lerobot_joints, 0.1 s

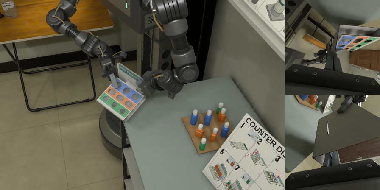R joints 60 -10 -105 95 11 -36 -11, 368 327 980, 28 93 -24, 33 14 93, 2. L joints 136 40 126 118 60 47 68, 309 419 1045, 7 -81 -59, 97 20 -16, 1. Torso joints 769. Base. Camera 898 1197 1964, -43 -55 -71, -80 60 2
{"right_j1.pos": 60.2, "right_j2.pos": -9.8, "right_j3.pos": -105.4, "right_j4.pos": 95.0, "right_j5.pos": 11.3, "right_j6.pos": -35.7, "right_j7.pos": -11.5, "right_grip.pos": 2, "left_j1.pos": 136.5, "left_j2.pos": 40.0, "left_j3.pos": 126.1, "left_j4.pos": 117.8, "left_j5.pos": 59.8, "left_j6.pos": 46.8, "left_j7.pos": 68.4, "left_grip.pos": 1, "t1.pos": 768.9, "forward.pos": 0.0, "left.pos": 0.0, "turn_left.pos": 0.0}

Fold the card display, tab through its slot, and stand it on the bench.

{"right_j1.pos": 60.6, "right_j2.pos": -9.9, "right_j3.pos": -104.5, "right_j4.pos": 95.2, "right_j5.pos": 9.1, "right_j6.pos": -36.3, "right_j7.pos": -9.7, "right_grip.pos": 0, "left_j1.pos": 134.6, "left_j2.pos": 41.7, "left_j3.pos": 132.4, "left_j4.pos": 111.2, "left_j5.pos": 59.3, "left_j6.pos": 52.8, "left_j7.pos": 81.4, "left_grip.pos": 0, "t1.pos": 768.8, "forward.pos": -0.1, "left.pos": 0.0, "turn_left.pos": 0.0}
